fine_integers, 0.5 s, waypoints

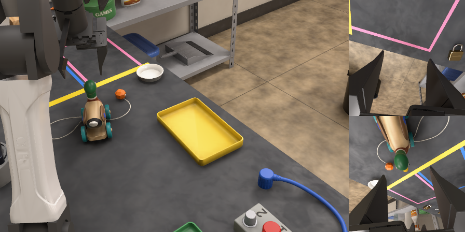R 237 58 140, 7 23 -97, -94 34 1, 75. L 370 382 147, 4 -1 -100, -25 97 -2, 75. Camera 109 -657 578, 33 70 -64, 89 -46 -4
23687,5789,13956,-16863,24130,2168,7500,36960,38195,14674,-3949,30809,-247,7500

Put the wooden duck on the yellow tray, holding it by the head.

24881,5939,8864,-17137,23853,2090,7500,36963,38194,14676,-3945,30828,-252,7500
